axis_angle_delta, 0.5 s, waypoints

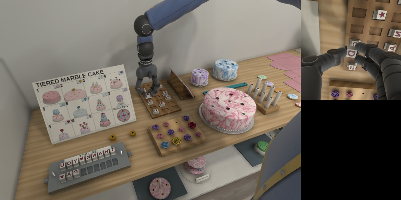R 735 -379 947, 0 0 -100, -53 -85 0, 15, tips 0 -20 177, 15 18 178, -15 19 179. Camera 244 271 1563, 46 -62 -64, -82 -57 -3

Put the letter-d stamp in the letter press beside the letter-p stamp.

position: -5.9 12.8 0.0; rotation: 0.38 0.92 0.00 0.5; gripper: 0.0; thumb: 0.0 0.6 -0.2; index: 0.0 -0.3 -0.1; middle: 0.0 -0.7 -0.2
